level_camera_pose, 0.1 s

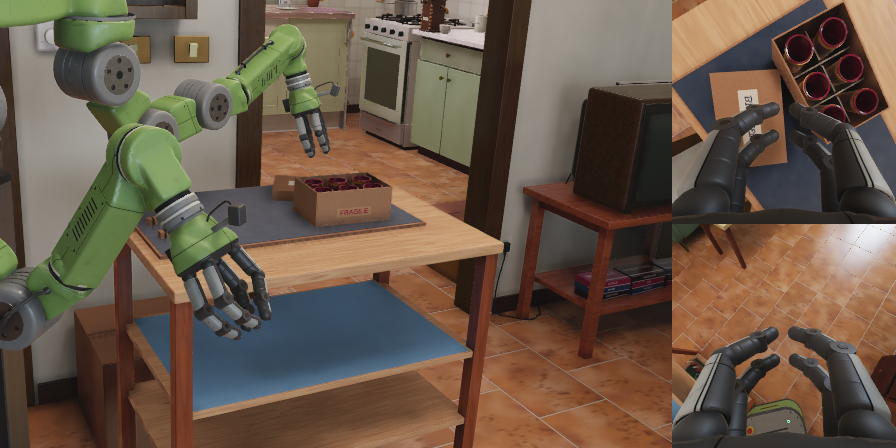R -87 475 968, 58 78 -25, -42 2 -91, 10, tips 18 -13 147, 18 13 146, -18 13 146, -18 -13 146. L -15 476 1912, 33 94 -10, -9 -7 -99, 10, tips 18 13 147, 18 -13 147, -18 -13 147, -18 13 146. Base. Camera 618, 2 33 94, 100 -6 0
R478619492558578475458502409010t500500500i500500500m500500500r500500500 L496619728533594490491493401010t500500500i500500500m500500500r500500500 B500500500

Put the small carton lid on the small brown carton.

Rt500500499m500500501r500500501 L493622738526597497497498400010i500501500
